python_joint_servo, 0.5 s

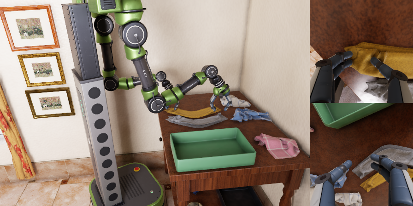R joints 10 7 110 -18 -81 -155, 538 -338 902, 0 0 -100, -78 62 0, 43, tips 0 -31 145, 12 30 147, -12 30 146. L joints -23 -8 106 23 -65 143, 426 32 783, 0 0 -100, 55 -84 0, 42, tips 0 31 146, 12 -29 147, -12 -29 147. Torso joints 629. Base. Camera -327 -1252 1542, 39 81 -43, 89 -46 -5
right.servo_j([0.180, 0.130, 1.914, -0.312, -1.414, -2.700])
right.gripper.move(0.043)
right.move_thumb(0.000, -0.031, 0.145)
right.move_index(0.012, 0.030, 0.147)
right.move_middle(-0.012, 0.030, 0.146)
left.servo_j([-0.401, -0.135, 1.850, 0.403, -1.136, 2.490])
left.gripper.move(0.042)
left.move_thumb(0.000, 0.031, 0.146)
left.move_index(0.012, -0.029, 0.147)
left.move_middle(-0.012, -0.029, 0.147)
torso.move(0.629)
base.move(0.000, 0.000, 0.000)

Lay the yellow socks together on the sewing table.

right.servo_j([0.180, 0.131, 1.912, -0.313, -1.414, -2.700])
right.move_thumb(0.000, -0.030, 0.145)
left.servo_j([-0.401, -0.133, 1.831, 0.406, -1.120, 2.483])
left.move_thumb(0.000, 0.030, 0.146)
